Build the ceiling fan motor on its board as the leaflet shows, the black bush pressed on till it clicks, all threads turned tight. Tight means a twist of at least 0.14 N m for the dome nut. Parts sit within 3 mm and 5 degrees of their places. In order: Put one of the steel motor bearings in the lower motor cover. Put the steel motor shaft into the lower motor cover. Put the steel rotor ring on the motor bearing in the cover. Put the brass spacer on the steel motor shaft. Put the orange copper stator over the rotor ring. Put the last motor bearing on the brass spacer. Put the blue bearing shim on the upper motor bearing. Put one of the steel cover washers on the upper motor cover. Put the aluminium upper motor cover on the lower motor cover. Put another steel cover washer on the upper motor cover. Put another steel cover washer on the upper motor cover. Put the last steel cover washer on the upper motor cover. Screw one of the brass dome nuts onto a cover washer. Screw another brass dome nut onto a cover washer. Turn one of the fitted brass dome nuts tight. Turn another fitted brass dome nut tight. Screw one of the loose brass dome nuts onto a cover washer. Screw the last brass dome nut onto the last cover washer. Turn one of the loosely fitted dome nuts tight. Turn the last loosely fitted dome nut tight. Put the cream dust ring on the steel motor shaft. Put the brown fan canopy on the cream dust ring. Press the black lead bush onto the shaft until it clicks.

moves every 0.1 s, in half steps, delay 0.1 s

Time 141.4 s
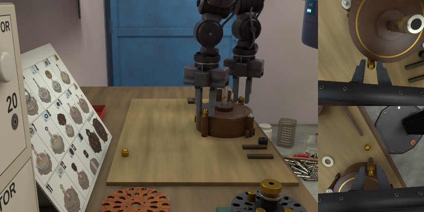C517 R560581503500600500597500474023e550479568 L529581472500600501597500474024e550469413

R502498500500398500500 L502498498500398502500
R502498500500400500500 L502498500498398502500
R502500500500400502500e502476490 L502500500500400500500
R502498500500398502500 L502500500500400500500
R502498500500398500500 L502498500500398500500e496520494
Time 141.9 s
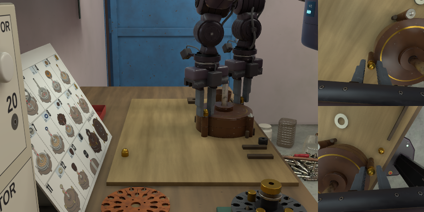C517 R560581503500600500575500566023e550474565 L529581472500600500575500566024e549477409

R502498500500400500500 L502498500500398500500
R502500500500400500500 L502500500500400500500
R502500500500398500500e504480490 L504500500500400500500
R502498500500398500500 L502498500500398500500e498516500
R502498500500398500500 L502498500500398500500e498500508
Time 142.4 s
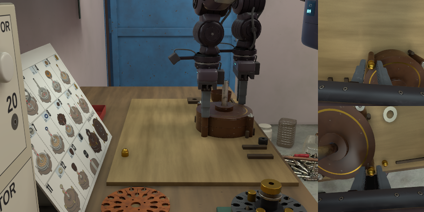C517 R560581503500600500487500599023e551468562 L529580472500600500487500599024e549483407

R502498500500400500500 L502498500498400500500
R502498500500400500500 L502500500498400500500e498504506
R502500502500398500500 L502500500500398502500e500496504
R502498500498398500500 L502498500500398502500e500500500
R502498500500400500500 L502498500500400500500e500496500
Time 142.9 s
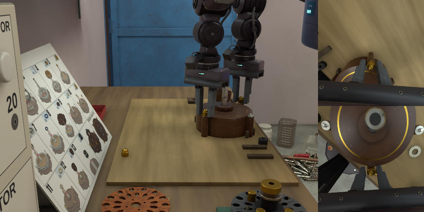C517 R560581503500600500415500553023e552463559 L529581472500600500415500553024e549483407

R502500500500400500500 L502498500500400500500
R502500500500398500500e508478482 L502498500500398500500e498502502
R502498500500398500500 L502500500500398500500e498498506
R502498500500398500500 L504498500500400500500e498504504
R502498500500400500500 L504498500500398500500e500498502
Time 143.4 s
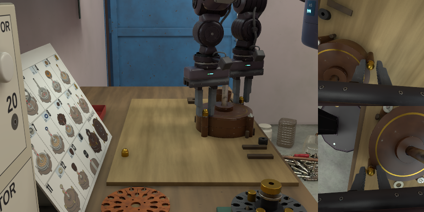C517 R560581503500600500413500451023e555455553 L529580472500600500413500451024e549483407

R502500500500404500484 L502500500500402500484
R502498500500420500500 L502498502500422500500
R502498500500442500500 L502498500500444500500e500508496
R502498500500470500500 L502498500500470500500
L502498500500490500500
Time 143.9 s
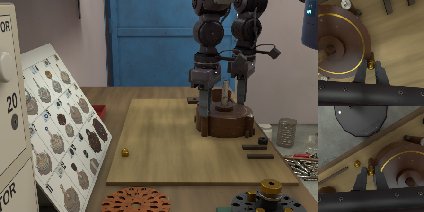C517 R560581503500600500459500409017e557452549 L529580472501600500458501409017e549484407

hold
hold
hold
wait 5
R500498500500518500500 L502498500500518502500
R500498500500540500500 L502498500500540502500
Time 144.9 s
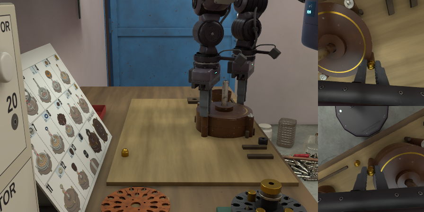C517 R560581503500600500455500411017e557453550 L529580472500600500455500411017e549484407

R502498500500562500500e492510512 L502498500500562500500
R502498500500580500500 L502498500500580500500
R502498500500586500500 L502498500500586500500
R502498500500586500500 L502498500500586500500e500478514
R502498500500586500500 L502498500500586500500
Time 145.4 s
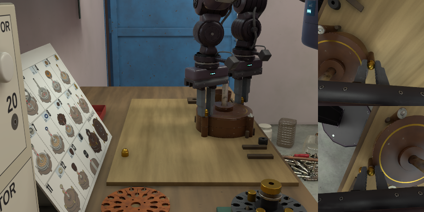C517 R560581503500600500407500464017e554457554 L529580472500600500407500463017e549479408

R502498500500588500500e494518514 L502498500500588500500
R502498500500588500500 L502498500500588500500
R502498500500588500500 L502498500500588500500
R502498500500588500500 L502498500500588502500e502474518
R502500500500586500500 L502498500500588502500
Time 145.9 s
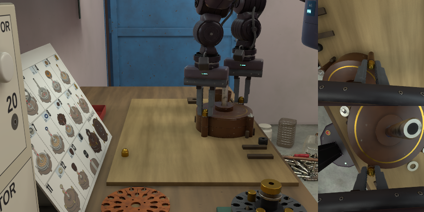C517 R560581503500600500411500545016e552462559 L529580472500600500411500545016e549473411

R502500500500588500500e496516510 L502498500500588500500
R502500500500590500500 L502498500500588500500
R504500500500588500500 L502498500500588500500
R502500500500588500500 L502498500500588500500e504476520
R504500500500588500500 L502498500500588500500e504480516
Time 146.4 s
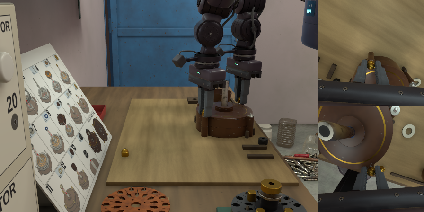C517 R560581503500600500475500597017e551467562 L529581472500600500474500597017e550467415

R504498500500588500500 L502496500500588500500e500498504
R502498500500588500500 L502496500500588500500
R500500500500588500500 L502498500500588500500e498504502
R502500500500588500500 L502498500500588500500
R504500498500588500500e498516504 L502498500502588500500e498504498
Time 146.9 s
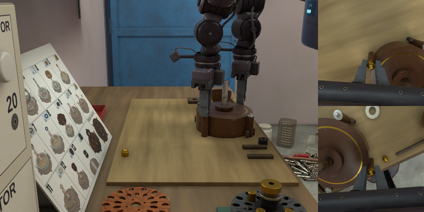C517 R560581503500600500555500583017e550473565 L529580472500600500555500583017e551466416

R502500498500588500500 L502498500500588500500
R500500500500586500510 L502498498500586500510e500498504
R502498500500570500500 L502498500500570500500
R502498500500550500500 L502498500500550500500e498504498
R502500498500528500500 L502498498500528500500
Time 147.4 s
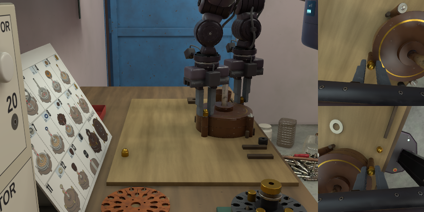C517 R560581503500600500596500529017e550477567 L529580473500600500596500528027e551465416

hold
hold
hold
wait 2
R502478502 L500476498
R504458504500492500503 L492458494500496502504
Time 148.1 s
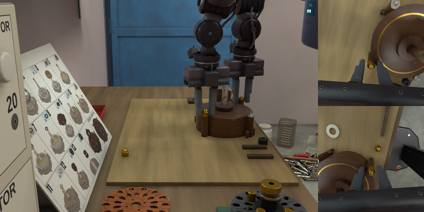C517 R560580503500600500597500525026e550477567 L529580472500600500597500525027e551466416

R508448514500470500500 L462466476500488502500
R512444526500444500500e528454532 L432486456500480500500e502516476
R510450532500430500500e534454538 L414498446500476498500e494534474
R510460532500424500500 L410504444500476500500e490540480
R510478528500422500500 L412504442500474500500e488542490
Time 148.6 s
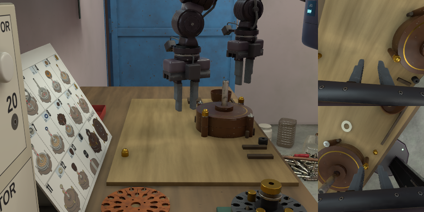C517 R562565510500600500571500570029e558465577 L510574461500600500591500542031e552468409

R510498522500422500500 L414504444500474500500e488536502
R508522514502422500500 L414508446500474502500e484542512
R504540506500424500500 L416516446500476502500e480546526
R502552502500424500500 L422530450500476502500e480550534
R502558502500424500500 L432540456498476502500e480562540
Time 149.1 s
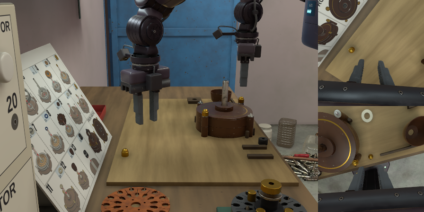C517 R564571513500600500512500599029e559465578 L488578447500600501579499561031e549477411

R504556500500426500500 L452538470498482502500e484558542
R504550500500434502500 L474528484500490502500
R504536500500450502500 L490512492500496502500
R504524500500468500500
R502512500498484500500
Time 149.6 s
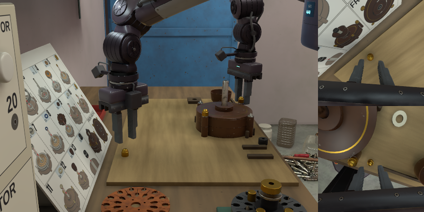C517 R564585513500600500452500588029e553473572 L478586441500600500572500570031e545488418

hold
hold
R502510498 L500512500500498500500
R502524496 L500524500
R500532498e490534496 L500532500
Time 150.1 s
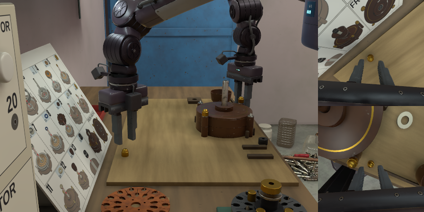C517 R564588513500600499451501587029e553474572 L478587441500600500571500570031e545489419

R500534498e490544502 L500532498e494542520
R502528500e494538502 L502528500
R504520500 L506520500
R504510500 L506510500
hold
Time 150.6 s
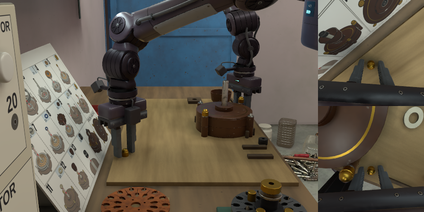C517 R564595513500600499451501587029e551483572 L477595441500600500571500570031e545496421

hold
R502498500502500500480 L504496500500500500479
hold
hold
hold
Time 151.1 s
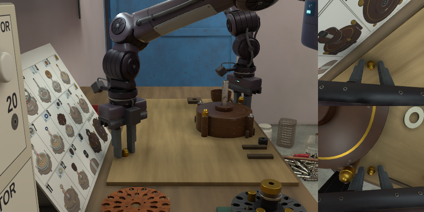C517 R564595513500600500451500587029e550483571 L477595441500600500571500570027e545497421

hold
hold
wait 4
L506498498
hold
hold
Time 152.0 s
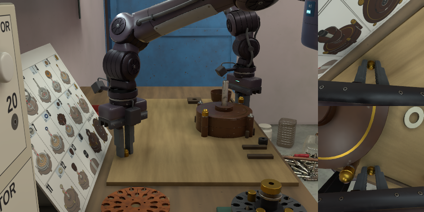C517 R564595513500600500451500587016e550483571 L477595441500600500571500570017e545496421

hold
L506478502
L514458504500498500500
L544458512500490500500
L576466524500482500500
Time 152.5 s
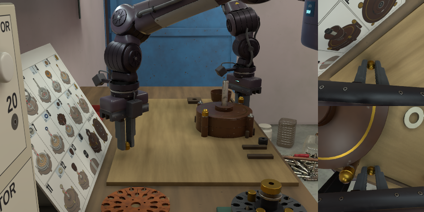C517 R564595513500600500451500587016e550483571 L481589442500600500568500573017e546491414

L590472530500478500500
L594476533500476498500
L596480535500474498500
L596480535500474498500e514488470
L594480533500476500500e512474480
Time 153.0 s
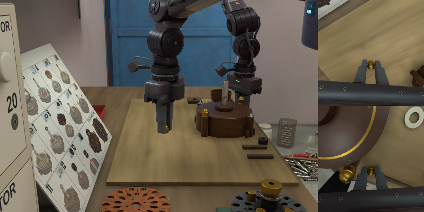C517 R564595513500600500451500587016e550483571 L504583451499600500552501586017e551488401

L596480533500476500500e510480484
L596480533500476498500e506480494
L596482533500476498500e504476500
L594480535500476498500e500480506
L594480533500474498500e498476514
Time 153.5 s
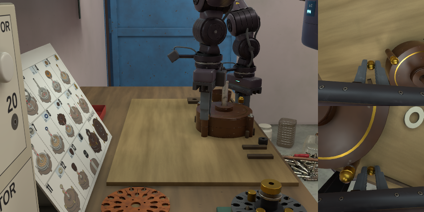C517 R564595513500600500451500587016e550483571 L530578460499600500531500595017e554481396

L596484533500474500500e496478518
L596488533500476500500e492492522
L592492534500476498500e488488532
L582496532500478498500e486482540
L562500524500484500500e488492532
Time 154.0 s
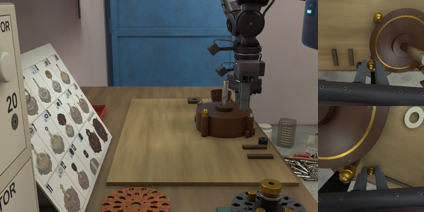C517 R564595513500600500451500587016e550483571 L556574469500600500507500600017e552476402

L542502514500490500500e492500520
L524500506
L508498502500498500500
hold
hold
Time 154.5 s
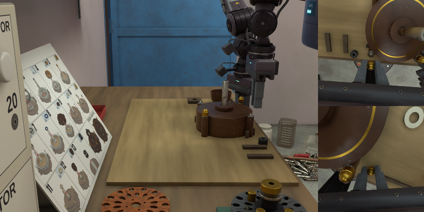C517 R564595513500600500451500587016e550483571 L563574472500600500501500600017e550475408

hold
hold
L500500498
hold
L500500500
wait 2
R500478500 L494504500
